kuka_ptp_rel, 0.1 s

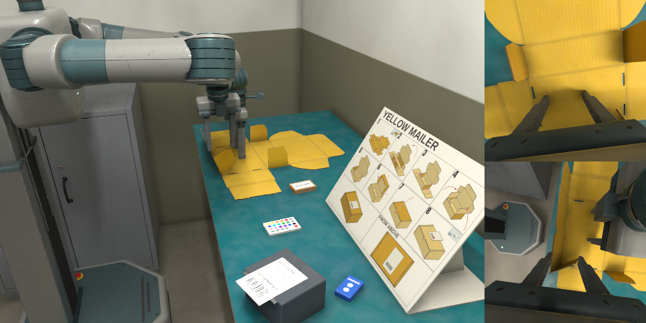R joints 92 29 -107 113 86 -68 -5, 527 -71 91, 0 12 -99, 100 -1 0, 64. L joints 78 18 -96 89 78 -80 73, 608 35 15, 0 0 -100, 1 -100 0, 84. Torso joints 718. Base. Camera 334 -1263 612, 19 88 -44, 97 -24 -5

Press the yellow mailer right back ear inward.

R: PTP_REL {A1 0.03, A2 -0.43, A3 0.32, A4 -4.13, A5 1.46, A6 -1.20, A7 -3.89}
R: GRIP(104.2)
L: GRIP(83.9)
